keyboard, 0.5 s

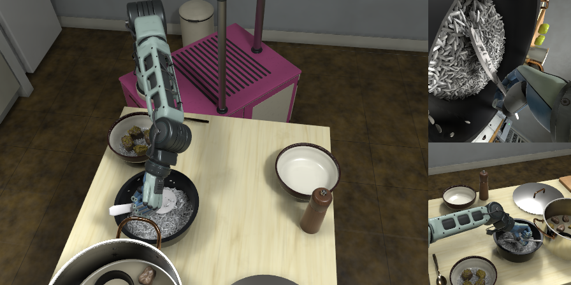R -222 836 433, -80 56 -22, 41 25 -88, 0, tips 14 33 90, 16 42 91, 5 37 57, -8 35 50, -18 34 46. Camera 913, -2 79 61, 100 2 0

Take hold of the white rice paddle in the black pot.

> a10 f10 w4 k6 e4 l16
